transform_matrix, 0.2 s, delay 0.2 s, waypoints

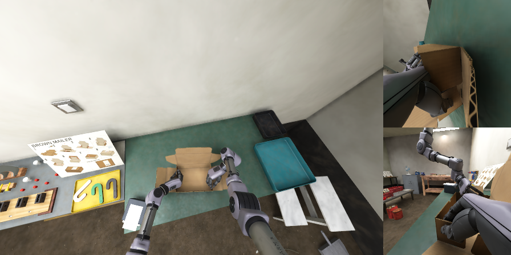R 295 -116 57, -65 4 -76, -22 95 23, 0, tips 15 41 124, 21 54 125, 5 52 124, -11 50 121, -29 50 110. L 342 124 41, 86 8 -51, 0 99 15, 0, tips 15 -40 123, 21 -53 126, 5 -51 123, -11 -47 122, -28 -49 110. Base. Head 8 62. Camera 224 9 952, 47 7 -88, 14 -99 0
right matrix: -0.728 -0.216 -0.651 0.295 -0.315 0.948 0.038 -0.116 0.609 0.232 -0.758 0.057; gripper: 0.000; thumb: 0.015 0.041 0.124; index: 0.021 0.054 0.125; middle: 0.005 0.052 0.124; ring: -0.011 0.050 0.121; little: -0.029 0.050 0.110
left matrix: -0.517 -0.003 0.856 0.342 0.125 0.989 0.079 0.124 -0.847 0.148 -0.511 0.041; gripper: 0.000; thumb: 0.015 -0.040 0.123; index: 0.021 -0.053 0.126; middle: 0.005 -0.051 0.123; ring: -0.011 -0.047 0.122; little: -0.028 -0.049 0.110
base: 0.000 0.000 0.000
head: 0.140 1.082

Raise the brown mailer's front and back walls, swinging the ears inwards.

right matrix: -0.724 -0.242 -0.646 0.298 -0.340 0.940 0.028 -0.115 0.600 0.240 -0.763 0.055; thumb: 0.019 0.070 0.109; index: 0.019 0.034 0.115; middle: 0.005 0.046 0.121; ring: -0.010 0.043 0.118; little: -0.028 0.050 0.110
left matrix: -0.521 -0.020 0.853 0.336 0.118 0.988 0.095 0.125 -0.845 0.150 -0.512 0.032; thumb: 0.019 -0.070 0.107; index: 0.019 -0.033 0.116; middle: 0.005 -0.045 0.121; ring: -0.011 -0.044 0.120; little: -0.028 -0.050 0.110
base: -0.001 0.000 0.001
head: 0.156 1.084
